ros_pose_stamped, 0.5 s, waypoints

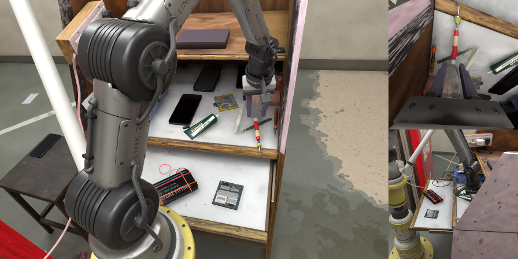R 442 241 90, 13 19 -97, -83 56 0, 30. Camera 27 -240 598, 30 69 -66, 86 -49 -12
pose: {position: {x: 0.4419, y: 0.2405, z: 0.0896}, orientation: {x: -0.466, y: 0.878, z: 0.053, w: 0.100}}
gripper: {position: 0.0300}

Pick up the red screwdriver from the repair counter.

pose: {position: {x: 0.4456, y: 0.2458, z: 0.0605}, orientation: {x: -0.466, y: 0.878, z: 0.053, w: 0.100}}
